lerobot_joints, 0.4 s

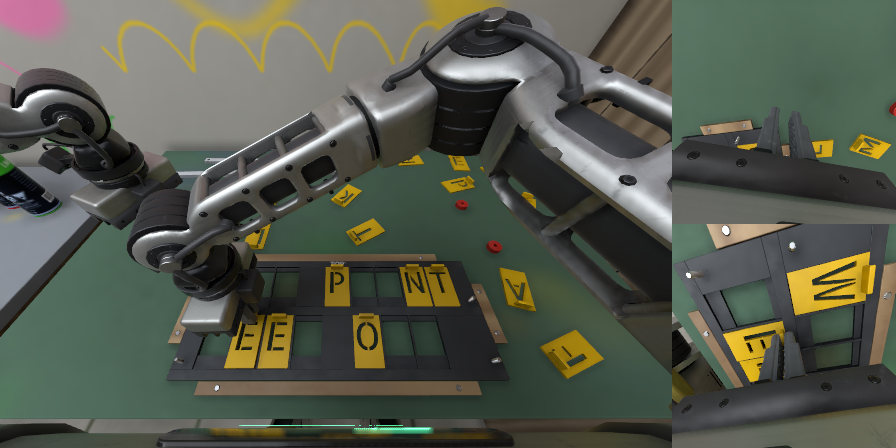R joints 100 -18 -106 95 -79 72 19, 241 141 24, -3 -4 -100, 100 0 -3, 4. L joints 120 68 -122 121 -85 83 119, 369 297 86, 2 5 -100, 93 -36 0, 14. Torso joints 388. Base. Head 0 50. Camera 117 0 397, 65 0 -76, 0 -100 0
{"right_j1.pos": 100.4, "right_j2.pos": -17.7, "right_j3.pos": -105.8, "right_j4.pos": 95.4, "right_j5.pos": -78.6, "right_j6.pos": 71.9, "right_j7.pos": 19.3, "right_grip.pos": 4, "left_j1.pos": 119.9, "left_j2.pos": 67.9, "left_j3.pos": -121.8, "left_j4.pos": 121.3, "left_j5.pos": -85.4, "left_j6.pos": 82.9, "left_j7.pos": 119.4, "left_grip.pos": 13, "t1.pos": 387.7, "forward.pos": 0.0, "left.pos": 0.0, "turn_left.pos": 0.0, "pan.pos": -0.1, "tilt.pos": 49.7}

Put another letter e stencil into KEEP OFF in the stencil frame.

{"right_j1.pos": 101.3, "right_j2.pos": -16.7, "right_j3.pos": -106.2, "right_j4.pos": 98.6, "right_j5.pos": -81.7, "right_j6.pos": 69.3, "right_j7.pos": 22.4, "right_grip.pos": 17, "left_j1.pos": 115.4, "left_j2.pos": 53.5, "left_j3.pos": -118.9, "left_j4.pos": 120.4, "left_j5.pos": -91.5, "left_j6.pos": 74.6, "left_j7.pos": 85.8, "left_grip.pos": 15, "t1.pos": 386.5, "forward.pos": 0.2, "left.pos": 0.0, "turn_left.pos": 0.0, "pan.pos": -0.1, "tilt.pos": 49.7}
